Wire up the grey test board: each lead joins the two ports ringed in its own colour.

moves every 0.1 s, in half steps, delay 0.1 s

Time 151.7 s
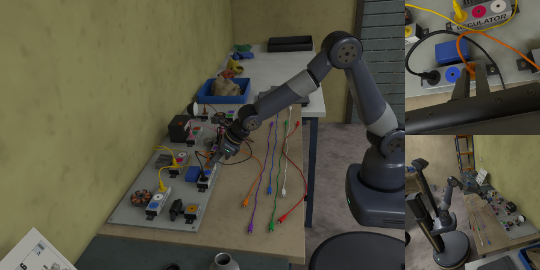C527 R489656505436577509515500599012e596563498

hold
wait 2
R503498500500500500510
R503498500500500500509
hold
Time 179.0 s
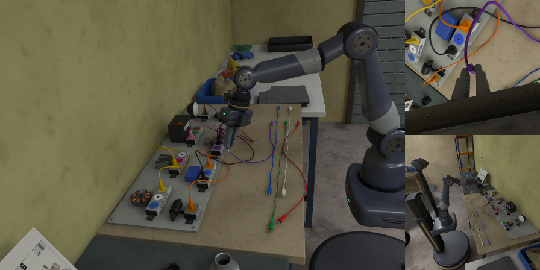C527 R507633498468594489568531566012e608557500

R493494575527478517500
R496494575528480516500
R496496575527480514500
R495500573525480516500
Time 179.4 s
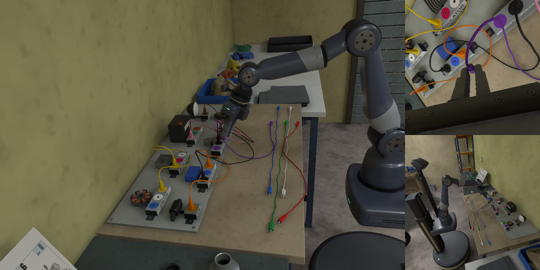C527 R505632514457590502553523582012e611556503

R493504572525480516500
R491516569528478516500
R486532562527478514500
R483548549525480516500
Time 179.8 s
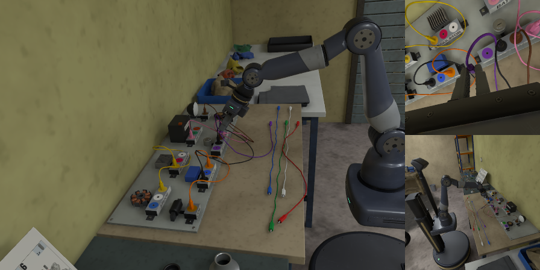C527 R503635530446584511536511592012e611556506

R481556533521484514500
R485550517515488509500
R489538506508494504500
R496518501
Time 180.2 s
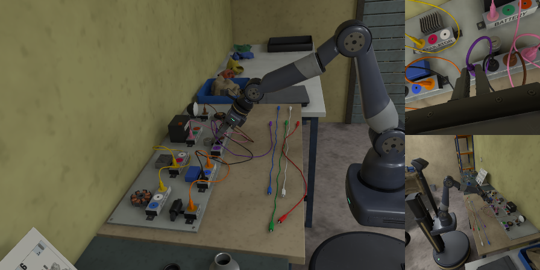C527 R499646536438577515525501597012e605559508

R498506501501500502500
hold
R503498500
R502500499
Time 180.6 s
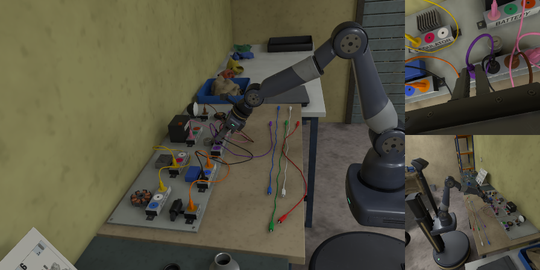C527 R498648536438577516525500597012e605559508

R500508500
R497518500
R497518500
R497514500
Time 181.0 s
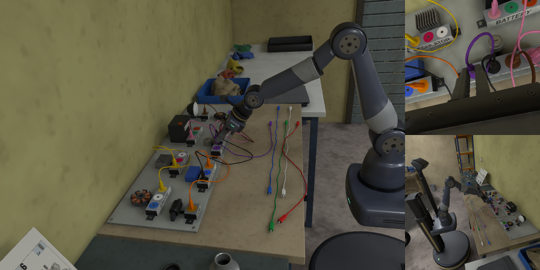C527 R498650536438577516525500597012e603560508

R500512500
R501510502
R501508502
R498508501
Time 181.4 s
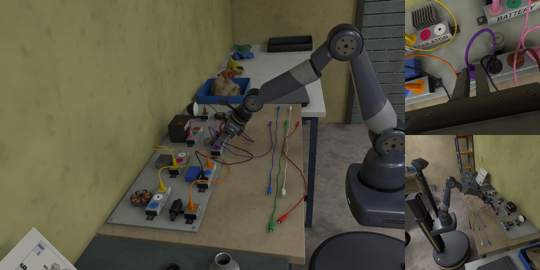C527 R497653536438577516525500597012e601561509

R500510500
R500516500
R503522500
R501524502
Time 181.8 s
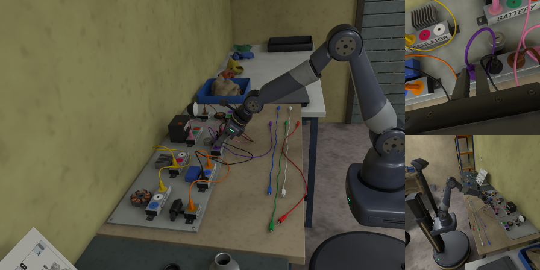C527 R497654536437576516525500597012e600561509

R503526500
R503526500
hold
R503522500
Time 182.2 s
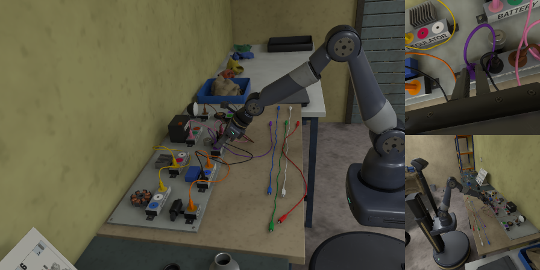C527 R497656536436575516525500597013e600562509

hold
hold
R503508500
R503496500
R503494500
